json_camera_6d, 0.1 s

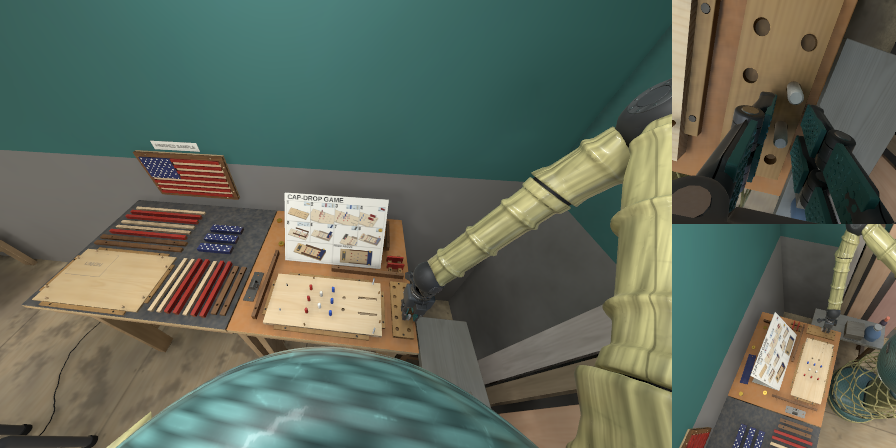R 259 309 788, 0 70 72, 99 8 -7, 26. Base. Camera 1683, 0 -69 -72
{"arm": {"position": [0.259, 0.309, 0.788], "rotation": [0.105, -0.713, 0.694, 0.994, 0.077, -0.071], "gripper": 0.026}, "base": [0.000, 0.000, 0.000]}

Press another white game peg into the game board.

{"arm": {"position": [0.260, 0.316, 0.794], "rotation": [0.106, -0.713, 0.693, 0.994, 0.079, -0.072], "gripper": 0.026}, "base": [0.000, 0.000, 0.000]}
